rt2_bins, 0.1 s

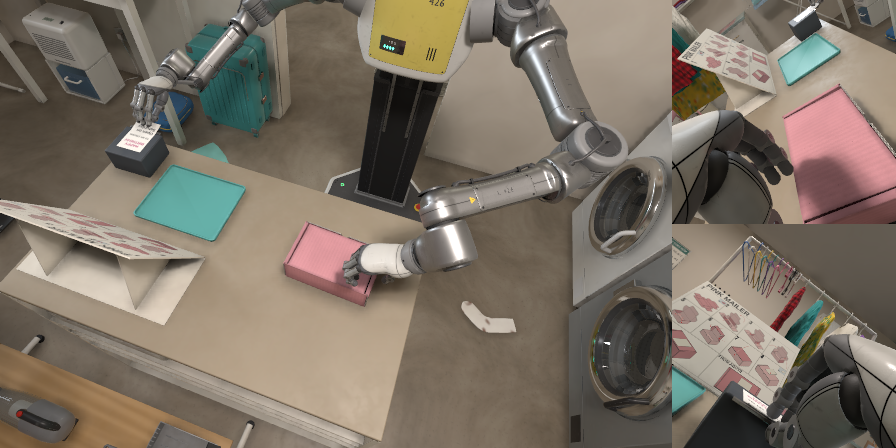R 417 -689 85, 77 2 -64, 64 2 77, 3, tips 17 40 135, 25 59 136, 6 60 136, -11 57 132. L 697 83 140, 0 -3 -100, -13 99 -3, 48, tips 13 -19 134, 25 -83 135, 6 -83 135, -11 -84 131. Base. Camera 1080 91 896, -53 -14 -84, -32 94 5

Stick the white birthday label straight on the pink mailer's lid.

0 128 128 128 128 128 128 255 128 128 128 128 129 128 128 128 128 128 127 128 128 128 128 128 128 128 136 128 128 128 128 128 128 128 128 128 128 128 128 128 128 128
